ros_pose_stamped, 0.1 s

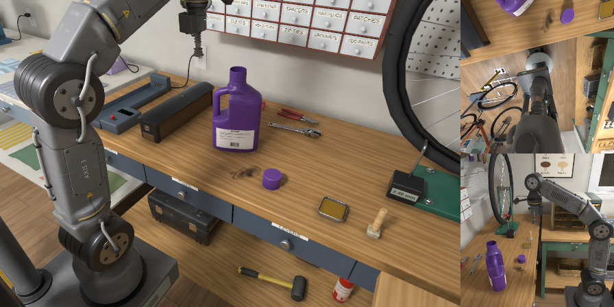R 382 -59 393, 0 0 -100, 0 -100 0, 40. Base. Camera -145 -440 610, 70 39 -60, 50 -87 2
pose: {position: {x: 0.3821, y: -0.0587, z: 0.3932}, orientation: {x: 1.000, y: 0.000, z: 0.001, w: 0.000}}
gripper: {position: 0.0400}
base: {forward: 0.0000, left: 0.0000, turn_left: 0.000}

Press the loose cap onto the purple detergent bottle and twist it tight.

pose: {position: {x: 0.3817, y: -0.0583, z: 0.3933}, orientation: {x: 1.000, y: 0.000, z: 0.001, w: 0.000}}
base: {forward: 0.0382, left: 0.0000, turn_left: 0.000}
